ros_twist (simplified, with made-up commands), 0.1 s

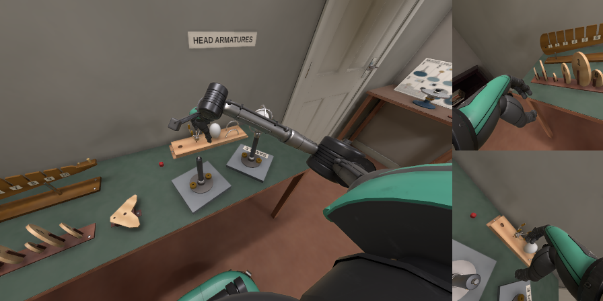R 556 -182 203, 13 -21 -97, 98 14 10, 72, tips 15 3 125, 24 90 126, 6 89 126, -10 39 63, -22 40 57. L 280 577 101, 40 -3 -92, -67 -69 -27, 35, tips 15 -22 124, 24 -72 125, 6 -72 126, -10 -40 66, -22 -39 60. Base. Head -27 38. Camera 128 -39 546, 62 -36 -69, -45 -89 5

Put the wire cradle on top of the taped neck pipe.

right_twist: {linear: {x: 0.185, y: -0.030, z: -0.055}, angular: {x: -0.45, y: 0.00, z: 0.55}}
right_gripper: {position: 0.096}
right_thumb: {thumb_x: 0.001, thumb_y: -0.026, thumb_z: -0.019}
right_index: {index_x: -0.005, index_y: 0.020, index_z: -0.007}
right_middle: {middle_x: 0.000, middle_y: 0.049, middle_z: -0.010}
right_ring: {ring_x: 0.000, ring_y: 0.000, ring_z: 0.000}
right_little: {little_x: -0.008, little_y: -0.001, little_z: 0.015}
left_twist: {linear: {x: 0.000, y: 0.000, z: 0.000}, angular: {x: 0.00, y: 0.00, z: 0.00}}
left_gripper: {position: 0.035}
left_thumb: {thumb_x: 0.000, thumb_y: 0.000, thumb_z: 0.000}
left_index: {index_x: 0.000, index_y: 0.000, index_z: 0.000}
left_middle: {middle_x: 0.000, middle_y: 0.000, middle_z: 0.000}
left_ring: {ring_x: 0.000, ring_y: 0.000, ring_z: 0.000}
left_little: {little_x: 0.000, little_y: 0.000, little_z: 0.000}
cmd_vel: {linear: {x: 0.000, y: 0.000}, angular: {z: 0.00}}
head: {pan: 0.00, tilt: 0.00}
